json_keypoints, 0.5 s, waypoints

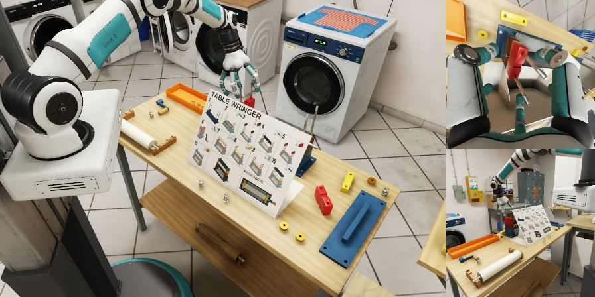R 570 467 229, 24 -27 -93, 6 -95 29, 110, tips 0 -67 146, 51 -18 150, 39 54 147, -34 43 149, -64 -21 147. Base. Camera 359 -593 879, 9 74 -67, 99 -13 -1
{"arm": {"points": [540.6, 499.3, 340.6, 566.1, 528.8, 209.7, 573.6, 404.6, 248.0], "thumb": [0.0, -67.5, 146.3], "index": [51.1, -18.4, 149.5], "middle": [39.4, 54.3, 146.9], "ring": [-33.6, 43.1, 149.3], "little": [-64.1, -21.1, 146.8]}, "base": [0.0, 0.0, 0.000]}

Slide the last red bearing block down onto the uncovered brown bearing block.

{"arm": {"points": [533.7, 437.3, 437.6, 567.7, 485.8, 312.4, 564.3, 349.4, 335.1], "thumb": [0.0, -66.8, 146.4], "index": [62.1, -20.7, 146.9], "middle": [40.2, 55.3, 146.9], "ring": [-38.8, 53.2, 146.9], "little": [-65.2, -21.5, 146.3]}}
